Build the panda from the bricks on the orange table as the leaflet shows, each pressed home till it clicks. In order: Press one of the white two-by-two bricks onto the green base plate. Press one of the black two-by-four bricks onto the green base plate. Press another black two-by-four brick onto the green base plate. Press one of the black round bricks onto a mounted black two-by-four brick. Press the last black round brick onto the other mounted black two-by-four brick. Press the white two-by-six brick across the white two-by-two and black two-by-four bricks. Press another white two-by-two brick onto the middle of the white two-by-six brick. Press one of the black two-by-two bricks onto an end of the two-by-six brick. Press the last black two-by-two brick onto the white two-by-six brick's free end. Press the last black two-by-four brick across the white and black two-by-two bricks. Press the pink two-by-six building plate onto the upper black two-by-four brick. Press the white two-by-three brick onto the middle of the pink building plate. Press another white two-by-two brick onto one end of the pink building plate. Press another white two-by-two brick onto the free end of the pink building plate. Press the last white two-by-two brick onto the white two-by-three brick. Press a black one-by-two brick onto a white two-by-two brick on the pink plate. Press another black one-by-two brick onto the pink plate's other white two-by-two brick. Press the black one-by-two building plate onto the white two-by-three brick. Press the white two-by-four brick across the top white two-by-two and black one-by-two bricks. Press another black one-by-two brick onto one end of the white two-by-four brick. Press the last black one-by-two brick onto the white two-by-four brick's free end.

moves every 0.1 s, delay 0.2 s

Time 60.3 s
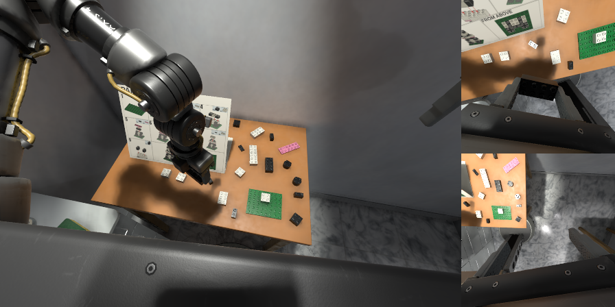C557 R593553304500600500600500507110e630485253 L474617311500600500578500437062e429513333

R500479500e501478500 L500479500e500479501
R500479500e501478500 L500479500e500478501
R500480500e501479501 L499480500e501480501
R500485500e502482501 L500484499e501484502
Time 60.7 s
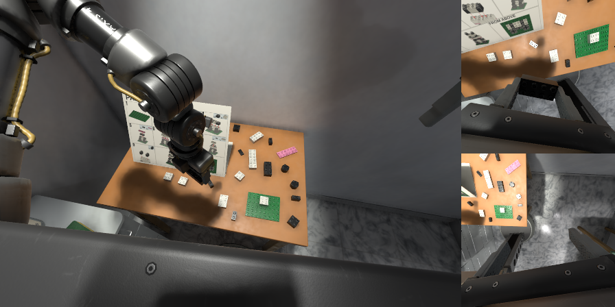C557 R593553304500600500600500507110e630485253 L474617311500600500578500437062e429513333

R500491500e502489501 L500491499e501491502
L500497500e501496501
hold
hold
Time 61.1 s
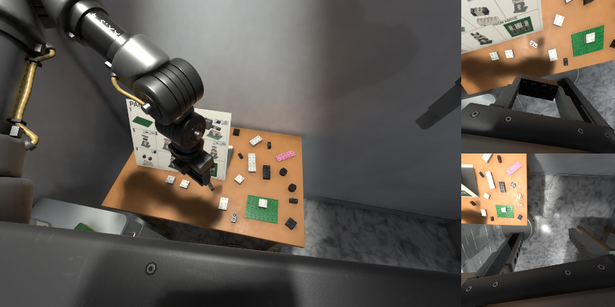C557 R593555304500600500600500507110e631485253 L474619311500600500578500437062e430514334

hold
R499499499
hold
B500500494
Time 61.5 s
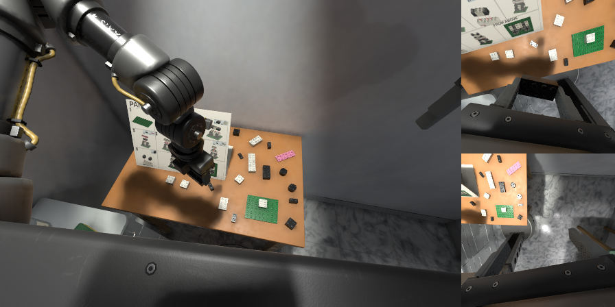C557 R593555304500600500600500507110e631485253 L474619311500600500578500437062e430513333

B500500484
B500500470
R502500499 B500500457
L502499499 B500500446
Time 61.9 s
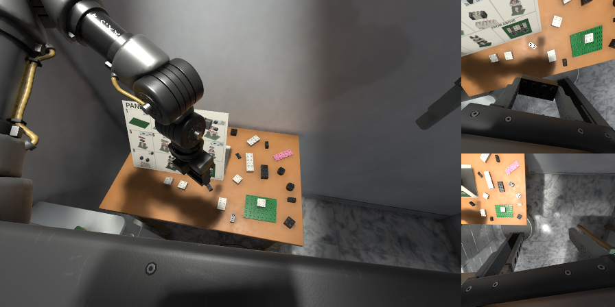C557 R593555304500600500600500507110e631485254 L474619311500600500578500437062e429513332

R502500498 B500500439
B500500431
R500499499 B500500426
R500499499 L500500500 B500500422
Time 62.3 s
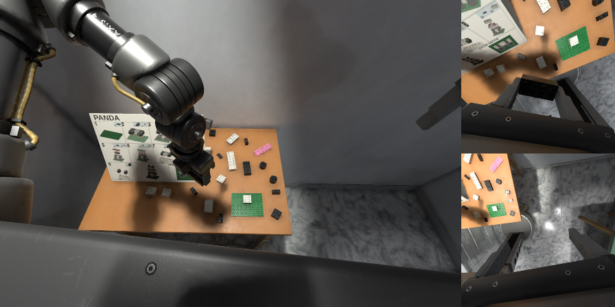C557 R593555303500600500600500507110e630485256 L474619311500600500578500437062e427513332

B500500423
B500500424
B500500428
B500500435
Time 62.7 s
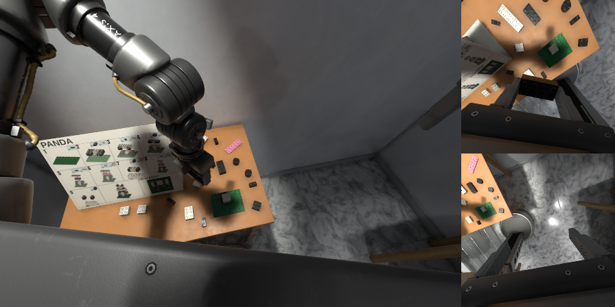C557 R594555303500600500600500507110e630485257 L474619311500600500578500437062e427513331

B500500443
B500500452
B500500462
R499500501 B500500475
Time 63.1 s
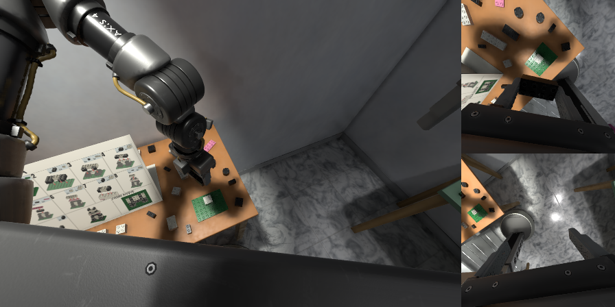C557 R594555303500600500600500507110e630485255 L474619311500600500578500437062e428513332

R498500501 L499500500 B500500489
L498500500
L497500500
hold
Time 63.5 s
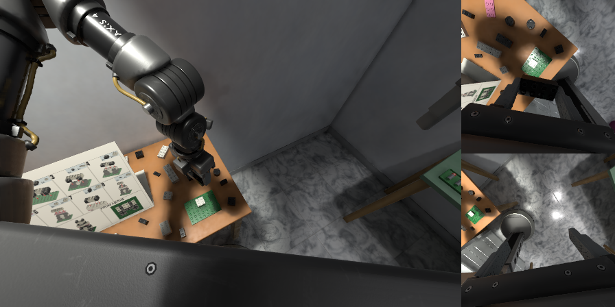C557 R593555303500600500600500507110e631485253 L474619311500600500578500437062e429513334

R500500500
R501500500
hold
hold
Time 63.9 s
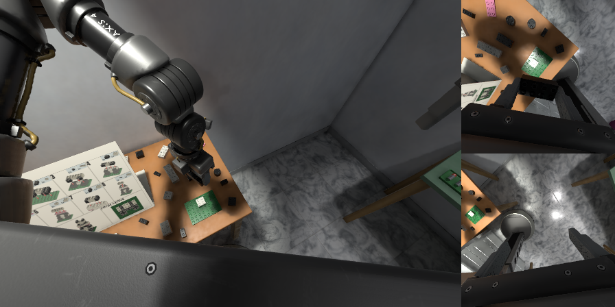C557 R593555304500600500600500507110e631485253 L474619311500600500578500437062e430513333

hold
L500509500500501500500
L502519500500502500500
L503530500500505500500
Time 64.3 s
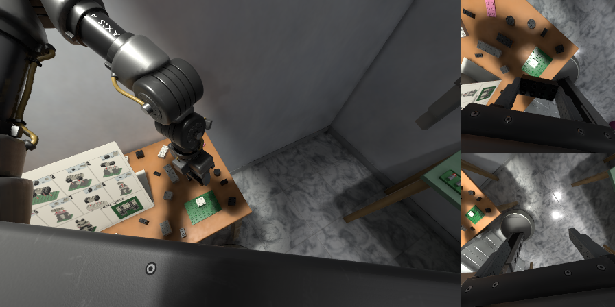C557 R593555304500600500600500507110e631485253 L474619311500600500578500437062e430513333

L503538501500508500500
L504546501500511500500
L504551501500512500500e512546509
L504553501501513499500
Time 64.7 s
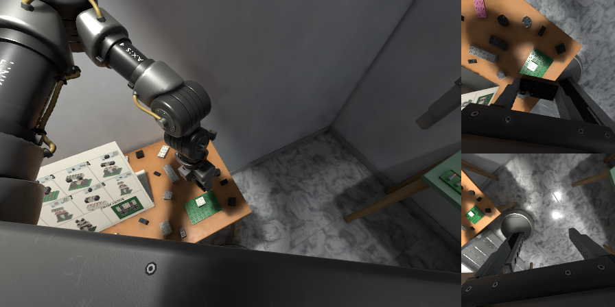C557 R593555304500600500600500507110e631485253 L475632311499600500572500431062e432524337

L504552501501513499500
L504550500500512499500e498555501
L504547501500511500500e496553499
L502541501500509500500
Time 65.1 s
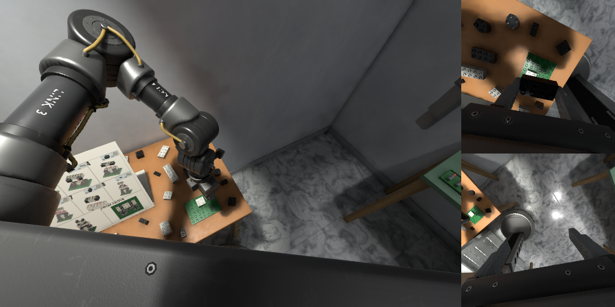C557 R593555304500600500600500507110e631485253 L477652312500600500559500419062e436543340

L502534500501508500500e497537496
L501525500501506499500e493533494
L501519499
L500511500500502500500
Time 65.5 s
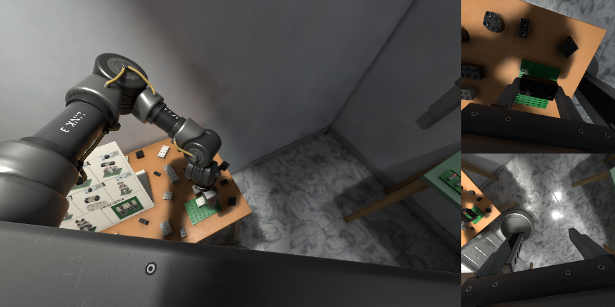C557 R593555304500600500600500507110e631485253 L478668312500600500549500413062e436561339

hold
hold
hold
L500501499500499500500
L499503498
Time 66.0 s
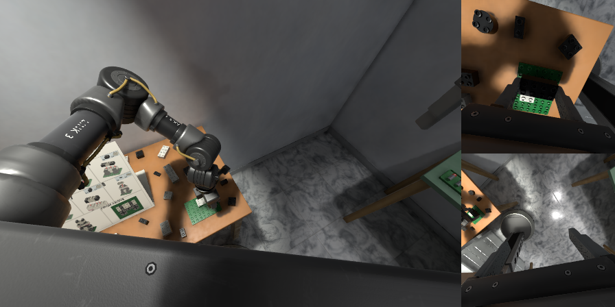C557 R593555304500600500600500507110e631485253 L478672312500600500546500411062e434568337

L499508499
L499512499
L499514499
L498512499
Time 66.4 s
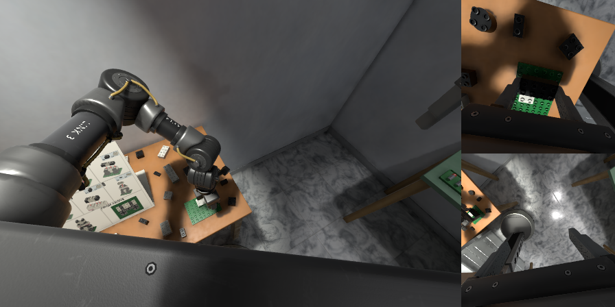C557 R593555304500600500600500507110e631485253 L478674312500600500547500412062e434569337

L498507499
L499503498
L500500500
L500499502
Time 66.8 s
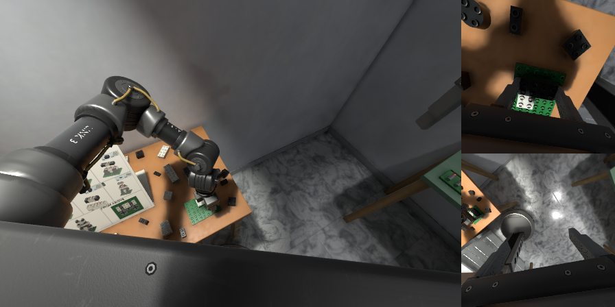C557 R593555304500600500600500507110e631485253 L477678311500600500547500412062e433573336

L500499501
L500501499
L500508498
L500513500e496514496
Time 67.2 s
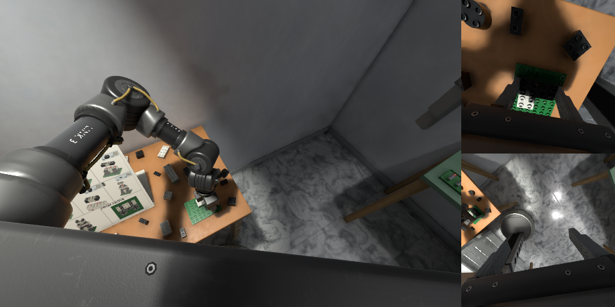C557 R593555304500600500600500507110e631485253 L477678311500600500547500412062e433573336

L500513500e495516495
L500512500e496513496
Le499508498
hold
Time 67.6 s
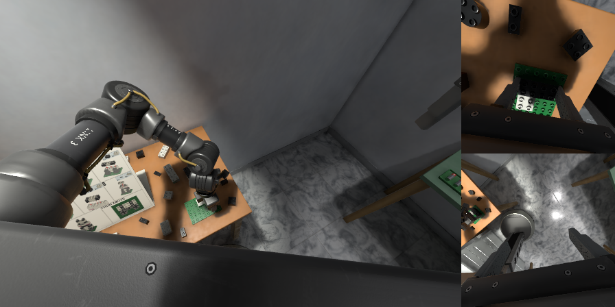C557 R593555304500600500600500507110e631485254 L477679312500600500547500412063e432575336

hold
L500505500
L499500500500500500510
hold
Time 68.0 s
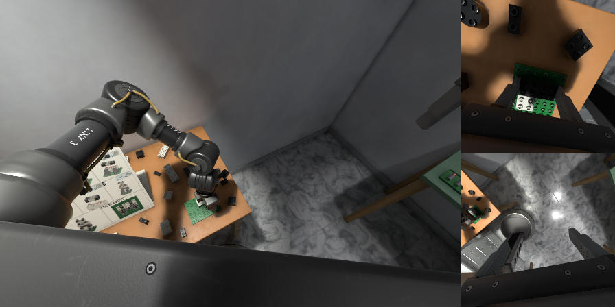C557 R593555304500600500600500507110e631485254 L477679312500600500547500412062e432575336

L500499500
hold
L500497499
L500491499
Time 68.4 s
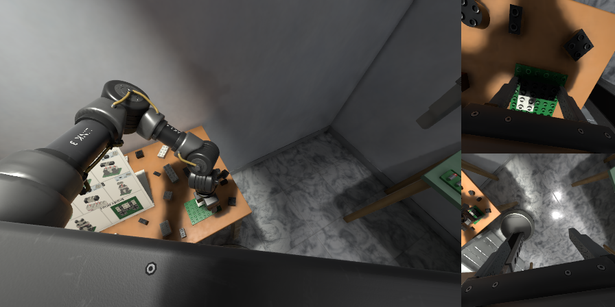C557 R593554304500600500600500507110e631485253 L477679311500600500547500412072e432575335

L499482501
L497473505
L492469511500499500500
L481477523500498500500
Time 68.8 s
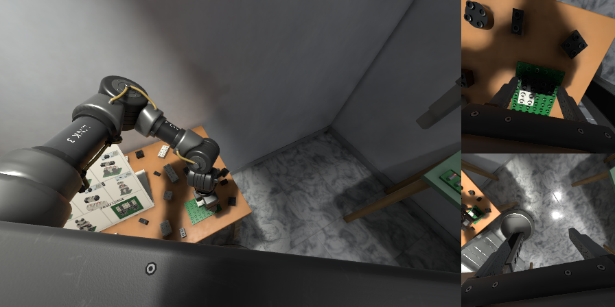C557 R593555304500600500600500507110e631485253 L477672312500600500547500412072e432570337

L472489535499497500500
L466498543499497500500
L465500545500497500500e463486496
L467501542500497500500
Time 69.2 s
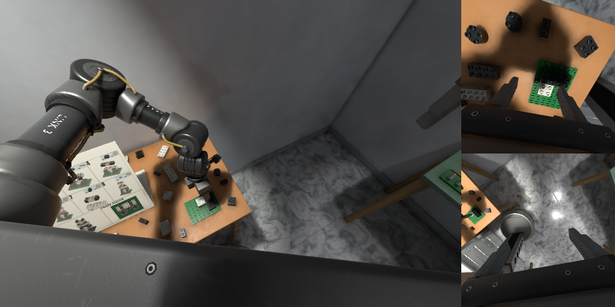C557 R593555304500600500600500507110e631485254 L469666322500600500550500413072e423564338

L469502540
L475506533500498500500
L479510527501498500500
L486513517
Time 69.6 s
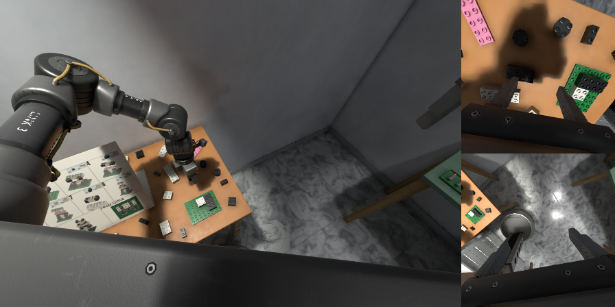C557 R593555304500600500600500507110e631485253 L456667338500600500552500415072e410559336

L492514509500499500500
L498509503
L500504500
hold
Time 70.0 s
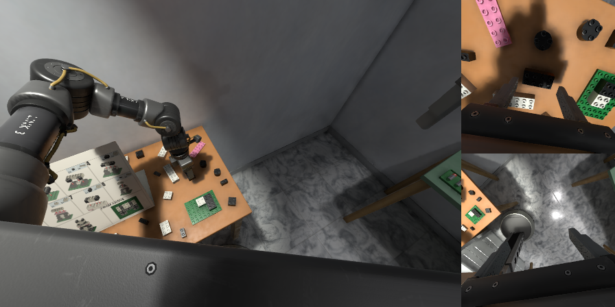C557 R593555304500600500600500507110e631485253 L452672344500600499554500416072e406561334

hold
hold
L500508501501499500500e500510498
L501516501e499518496
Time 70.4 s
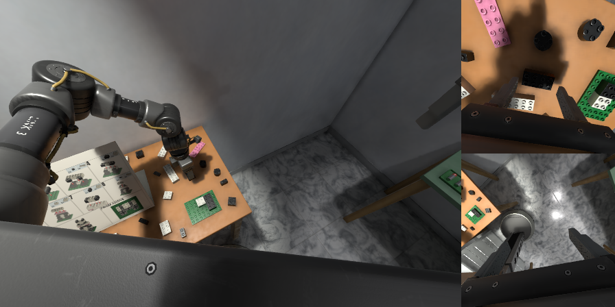C557 R593555304500600500600500507110e631485253 L451672344500600500554500416072e406562335

L501519500e498520495
L501516500e501515497
L500511500
L500506500
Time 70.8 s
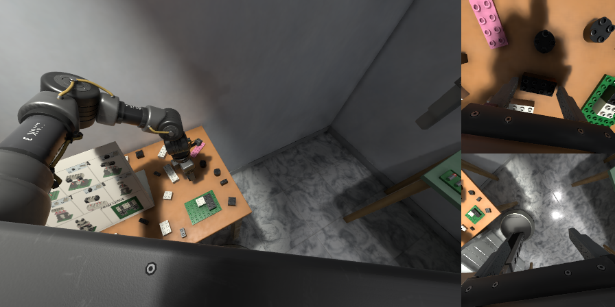C557 R593555304500600500600500507110e631485253 L452679344500600500555500416072e407569333

L500503499
hold
hold
hold
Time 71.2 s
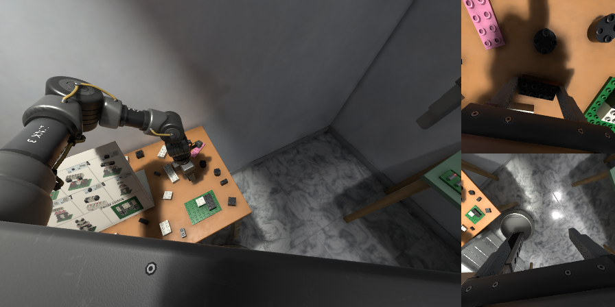C557 R593555304500600500600500507110e631485253 L452680344500600500555501416072e407570333

L500500500500500499460
L500500500500500499460
L500500500500500500460
L500500500500500500460
L500500500500500500490
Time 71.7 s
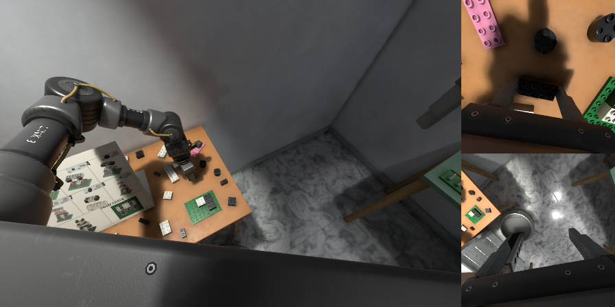C557 R593555304500600500600500507110e631485253 L452680344501600500555500416063e406570333

L500500500500499500490
L501495498500500500490
L501488494500500500500
L504482483
L508481468500502500500
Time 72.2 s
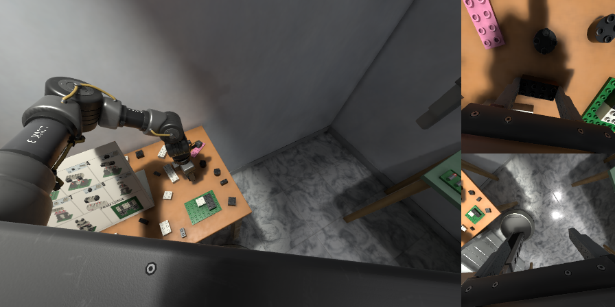C557 R593555304500600500600500507110e631485253 L452679344500600501555500417062e406569333

L512482455500503500500
L514482447499504500500
L514483444499504501500e514498505
L514485445499504501500e522500506
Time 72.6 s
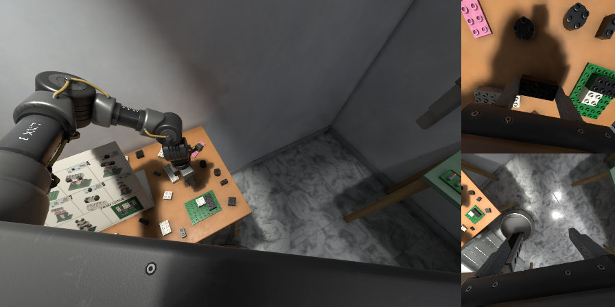C557 R593555304500600500600500507110e631485253 L455673333501600501554501416062e405567333

L513490450e525504506
L512497456499502500500e525510504
L508506468500502500500
L504513482500502500500
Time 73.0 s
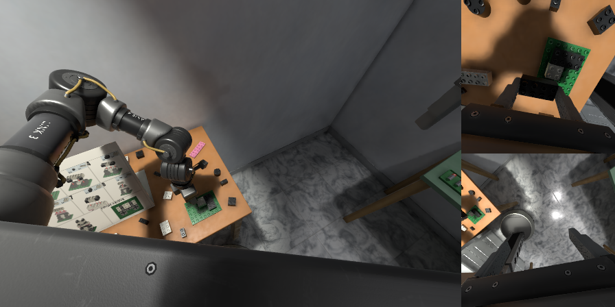C557 R593555304500600500600500507110e631485253 L460668312500600500550500413062e412568335

L502514492
hold
hold
L500500500
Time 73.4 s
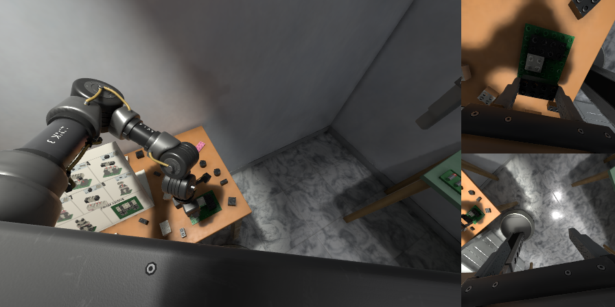C557 R593555304500600500600500507110e631485253 L462671303500600500548500412062e418574334

hold
L500501500
L500508500
L500515501
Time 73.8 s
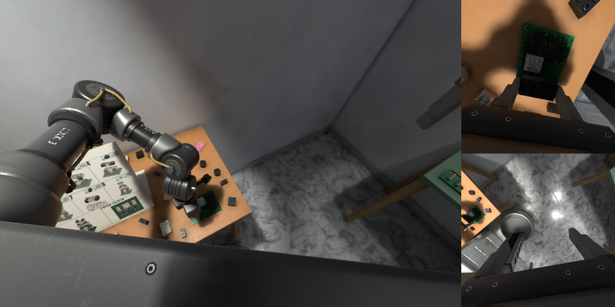C557 R593555304500600500600500507110e631485253 L462672303500600500548500412062e417574334

L501516500
L502513501
L502508502
hold
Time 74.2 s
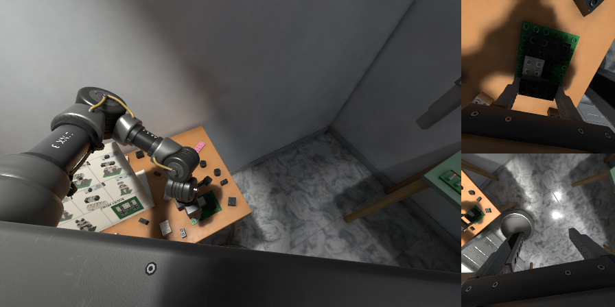C557 R593555304500600500600500507110e631485253 L463677303500600500548500412062e417578333

L500500500
L500499498
L500500499
L500501501
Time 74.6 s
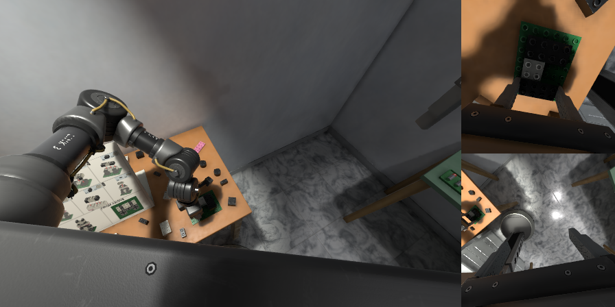C557 R593555304500600500600500507110e631485253 L463678304500600500548500412062e417579333

L500507501
L500513501
L500515500
hold
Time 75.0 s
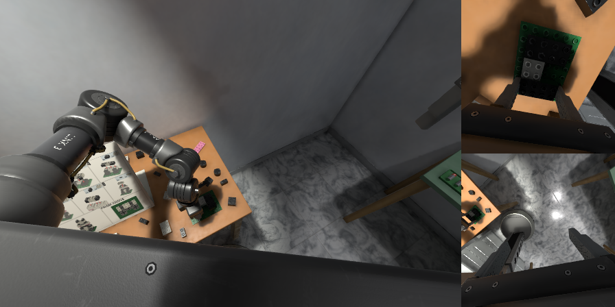C557 R593555304500600500600500507110e631485254 L463679304500600501548501412062e417579333

hold
hold
L500505500
L499501500499500500510
L499500500
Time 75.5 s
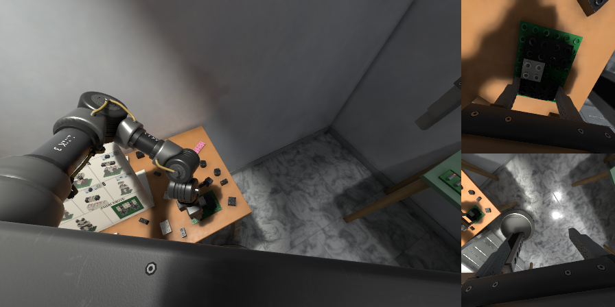C557 R593555304500600500600500507110e631485254 L463679304500600501548500412062e417580333

hold
hold
L501497499
L501489499
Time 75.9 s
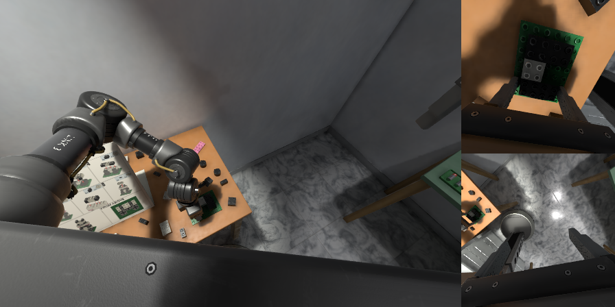C557 R593555304500600500600500507110e631485253 L463679304500600500548500412072e417580332

L501480501
L503472508
L508470516500500500468
L515478531500498500500e510471509
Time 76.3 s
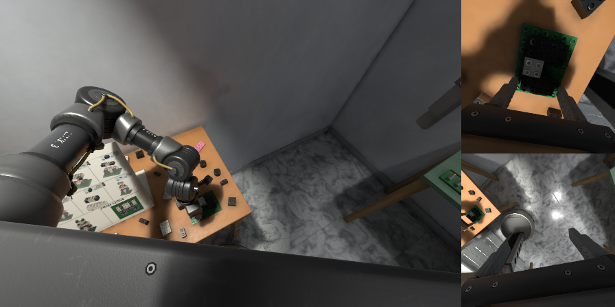C557 R593555304500600500600500507110e631485253 L463674304500600500548500412072e417577333

L522489544500496500500e513478507
L525497553500495500500
L526500554500495500500
L525501552500495500500
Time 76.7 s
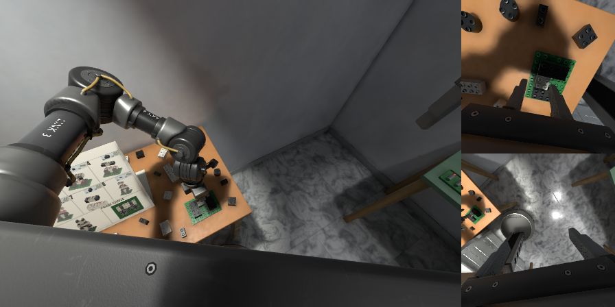C557 R593555304500600500600500507110e631485254 L470667317500600500551500414040e420567337

L523502548500495500500
L520505542501496500500
L517509534501497500500
L511513522501498500500
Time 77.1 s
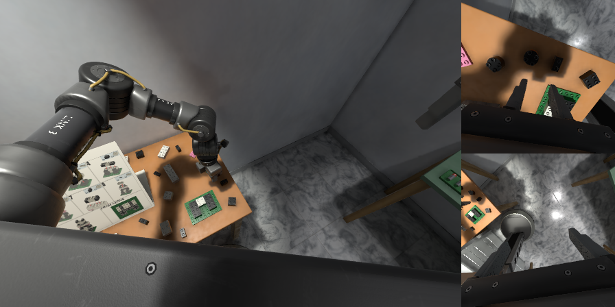C557 R593555304500600500600500507110e631485253 L480667337500600499556499417040e427565338

L505514512
L501511505500499500500
hold
hold
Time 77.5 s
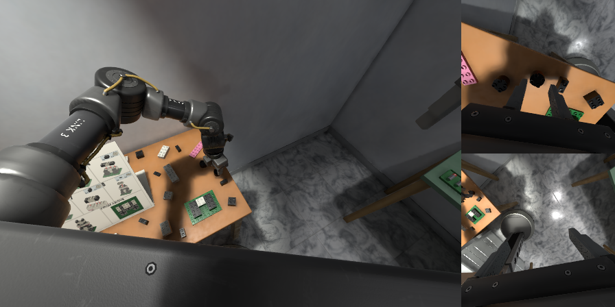C557 R593555304500600500600500507110e631485253 L483672345500600500558500419040e434568337

hold
L501504500501493500500
L501508500501488500500
L500510500501490499500
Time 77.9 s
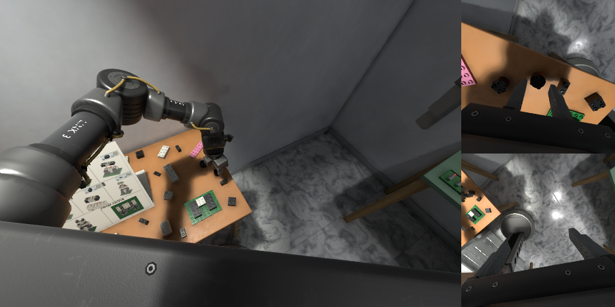C557 R593555304500600500600500507110e631485253 L483673345500600500559500419040e434569337

L499510500
L499511500500499500500
L500512500
L501510500
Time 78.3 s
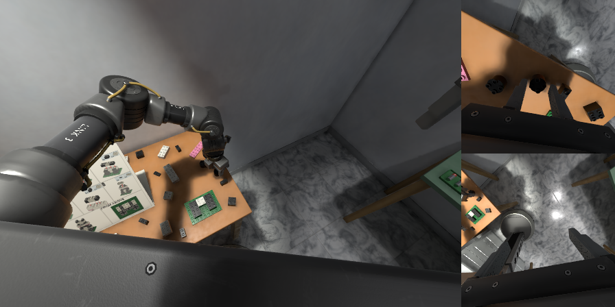C557 R593555304500600500600500507110e631485253 L483677345501600501568500426040e434572336

L501508499
hold
hold
hold
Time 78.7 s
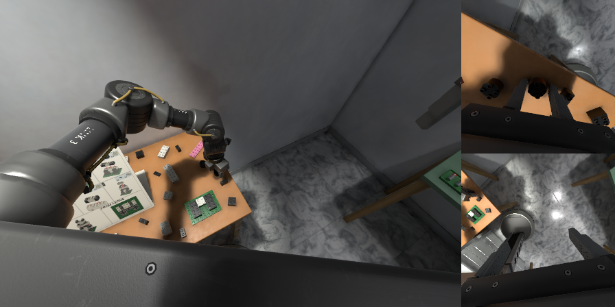C557 R593555304500600500600500507110e631485253 L484681345500600500568500426040e435575335

L499500500500500500460
hold
L500500500
hold
hold
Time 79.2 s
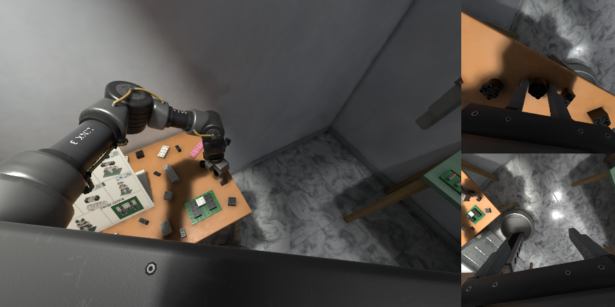C557 R593555304500600500600500507110e631485253 L483681345500600500568500426031e435575335

hold
L500498500
L500490500
L499480497
L498474486500497500500
L497473472500493500500
